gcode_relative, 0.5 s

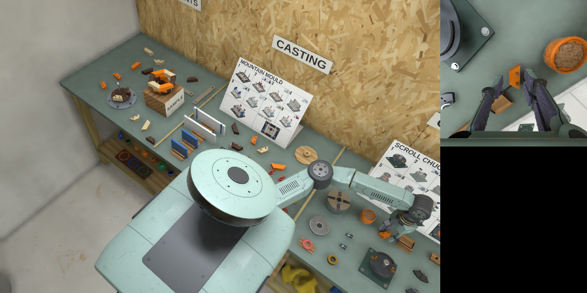R 629 -487 45, 0 0 -100, 66 75 1, 40. Base. Camera -249 -206 1318, 49 34 -81, 62 -78 5

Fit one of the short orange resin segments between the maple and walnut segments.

G91 G1 X0.9 Y0.1 Z-15.6 A0.0 B0.0 C0.0 S34.4
